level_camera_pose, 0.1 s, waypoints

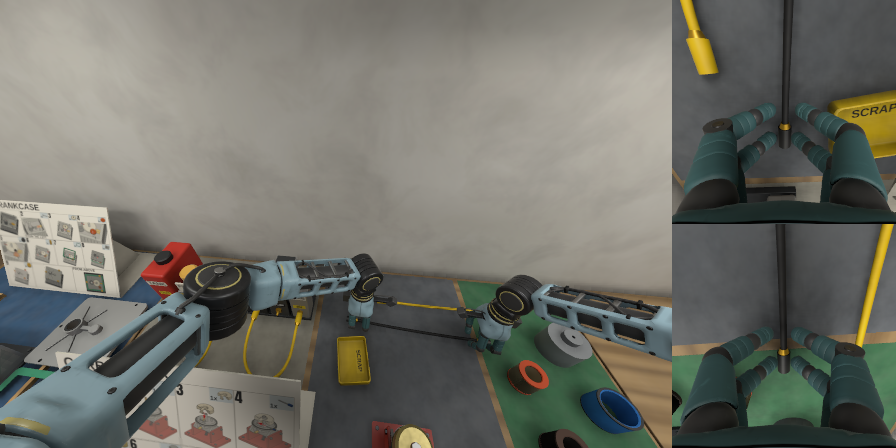R 392 651 261, -1 100 0, 18 0 98, 17, tips 19 -18 130, 19 15 129, -19 15 129, -19 -15 129. L 68 652 318, 1 100 0, -17 0 -99, 19, tips 19 19 130, 19 -16 129, -19 -16 129, -19 16 129. Base. Camera 676, 0 66 75, 100 0 0
R598663315499600500518500598017t500500500i500500500m500500500r500500500 L517663330501600500483500401019t500500500i500500500m500500500r500500500 B500500500

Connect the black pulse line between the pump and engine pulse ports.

R598665315499600500518500598028t500496501i500508502m500507502r500492502 L517665329501600500482500402029t500504501i500493502m500493502r500507502
